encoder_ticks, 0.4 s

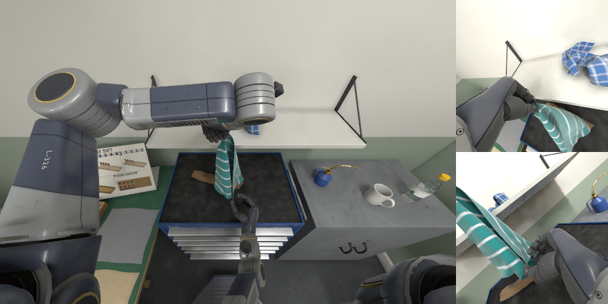R joints 76 -62 -26 94 101 -58 -77, 405 -33 1121, 79 59 -14, 61 -77 17, 22, tips 15 29 124, 21 65 125, 4 66 125, -13 66 122, -28 68 109. L joints 6 111 -84 93 69 -114 120, 482 16 1393, 20 -2 -98, -76 -64 -14, 0, tips 16 -46 125, 20 -57 127, 5 -50 125, -12 -47 122, -28 -48 109. Torso joints 836. Base. Head 0 46. Camera 114 1 1699, 70 0 -72, 0 -100 0
2915,1337,1757,3121,3199,1390,1175,22,15,29,124,21,65,125,4,66,125,-13,66,122,-28,68,109,2113,3316,1088,3104,2831,749,3412,0,16,-46,125,20,-57,127,5,-50,125,-12,-47,122,-28,-48,109,836,0,0,2048,2049,2568

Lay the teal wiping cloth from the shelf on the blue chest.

2897,1364,1715,3106,3228,1441,1164,22,15,28,124,21,65,125,4,66,125,-13,66,122,-28,68,109,2113,3316,1088,3104,2831,749,3413,0,18,-70,115,20,-39,120,5,-43,122,-12,-48,122,-28,-49,109,837,0,0,2048,2050,2568
